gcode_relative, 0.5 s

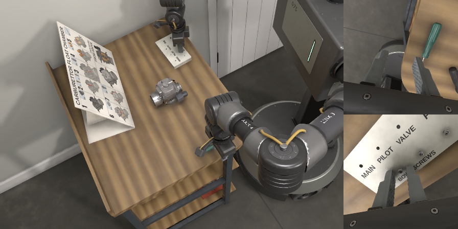R 460 -340 815, 0 0 -100, -26 -97 0, 20. L 469 208 889, 0 0 -100, 22 -98 0, 40. Base. Camera 623 654 1989, -3 -50 -86, -96 26 -12

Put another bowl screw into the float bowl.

T1 G91 G1 X0.0 Y0.0 Z0.0 A0.0 B0.0 C0.0 S0.0
